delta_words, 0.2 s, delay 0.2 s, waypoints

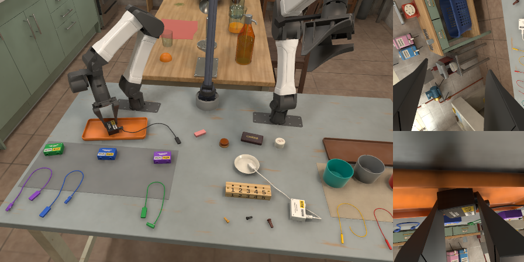R -341 735 826, 28 78 -56, 89 0 45, 42. L 278 350 632, -25 52 -82, 50 79 35, 72. Camera 755, 0 69 73, 100 0 0

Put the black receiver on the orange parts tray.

R right 0 tipaway 0 open 21 L right 0 tipaway 0
